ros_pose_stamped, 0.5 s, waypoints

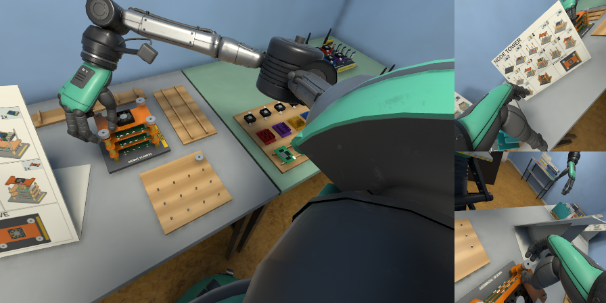R 508 -125 121, -1 2 -100, -23 97 2, 27, tips 15 26 124, 24 68 125, 6 68 125, -10 40 66, -21 39 60. L 383 372 213, 0 0 -100, -88 48 0, 96, tips 15 12 123, 21 -106 124, 4 -106 125, -13 -107 122, -28 -104 102. Base. Head -46 46. Camera 112 -58 483, 38 -50 -78, -71 -70 9
right_pose: {position: {x: 0.5081, y: -0.1255, z: 0.1209}, orientation: {x: 0.116, y: -0.993, z: -0.011, w: 0.002}}
right_gripper: {position: 0.0268}
right_thumb: {thumb_x: 0.0150, thumb_y: 0.0259, thumb_z: 0.1245}
right_index: {index_x: 0.0237, index_y: 0.0676, index_z: 0.1251}
right_middle: {middle_x: 0.0065, middle_y: 0.0677, middle_z: 0.1253}
right_ring: {ring_x: -0.0101, ring_y: 0.0401, ring_z: 0.0659}
right_little: {little_x: -0.0215, little_y: 0.0395, little_z: 0.0595}
left_pose: {position: {x: 0.3831, y: 0.3715, z: 0.2132}, orientation: {x: 0.512, y: -0.859, z: -0.001, w: 0.001}}
left_gripper: {position: 0.0960}
left_thumb: {thumb_x: 0.0151, thumb_y: 0.0120, thumb_z: 0.1231}
left_index: {index_x: 0.0211, index_y: -0.1057, index_z: 0.1242}
left_middle: {middle_x: 0.0040, middle_y: -0.1062, middle_z: 0.1253}
left_ring: {ring_x: -0.0125, ring_y: -0.1069, ring_z: 0.1215}
left_little: {little_x: -0.0281, little_y: -0.1044, little_z: 0.1022}
base: {forward: 0.0000, left: 0.0000, turn_left: 0.000}
head: {pan: -0.799, tilt: 0.804}

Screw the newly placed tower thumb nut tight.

right_pose: {position: {x: 0.5081, y: -0.1257, z: 0.1205}, orientation: {x: 0.102, y: -0.995, z: -0.011, w: 0.002}}
right_gripper: {position: 0.0137}
right_thumb: {thumb_x: 0.0151, thumb_y: 0.0340, thumb_z: 0.1235}
right_index: {index_x: 0.0238, index_y: 0.0633, index_z: 0.1251}
right_middle: {middle_x: 0.0065, middle_y: 0.0614, middle_z: 0.1243}
right_ring: {ring_x: -0.0103, ring_y: 0.0400, ring_z: 0.0661}
right_little: {little_x: -0.0207, little_y: 0.0395, little_z: 0.0587}
left_pose: {position: {x: 0.3832, y: 0.3715, z: 0.2132}, orientation: {x: 0.512, y: -0.859, z: -0.001, w: 0.001}}
